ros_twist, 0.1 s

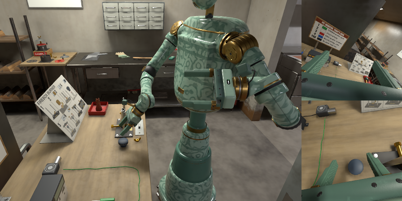R 485 -22 119, 64 -14 -75, -19 -98 2, 73. L 390 413 527, 83 -56 -7, -50 -78 37, 110. Base. Camera 691 843 757, -35 -81 -47, -92 40 1

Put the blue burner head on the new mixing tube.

right_twist: {linear: {x: 0.001, y: -0.007, z: -0.132}, angular: {x: 0.00, y: 0.00, z: 0.00}}
right_gripper: {position: 0.073}
left_twist: {linear: {x: 0.000, y: 0.000, z: 0.000}, angular: {x: 0.00, y: 0.00, z: 0.00}}
left_gripper: {position: 0.110}
cmd_vel: {linear: {x: 0.000, y: 0.000}, angular: {z: 0.00}}
